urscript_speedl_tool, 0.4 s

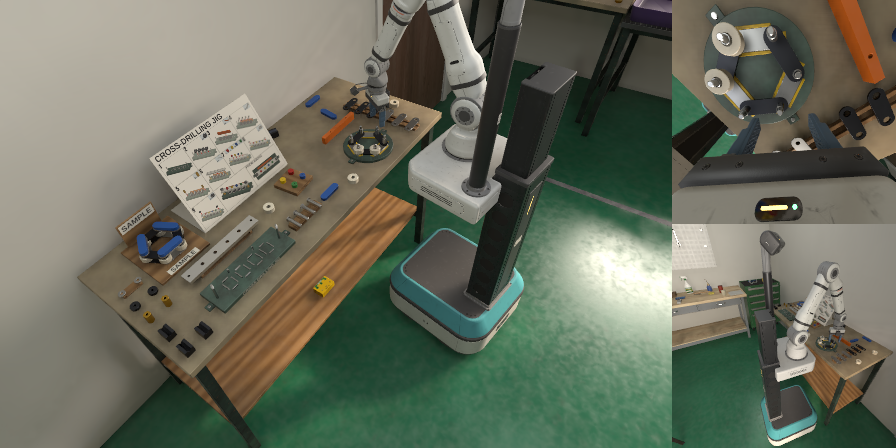R 74 1047 1460, 0 100 0, -38 0 92, 69. Base. Camera 1136, -6 75 66, 100 8 0

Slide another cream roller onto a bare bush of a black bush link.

speedl(in_tool([-0.033, 0.240, 0.002, 0.01, 0.01, 0.07]), a=5)
rq_move(132)
set_base([0.000, 0.000, 0.000])
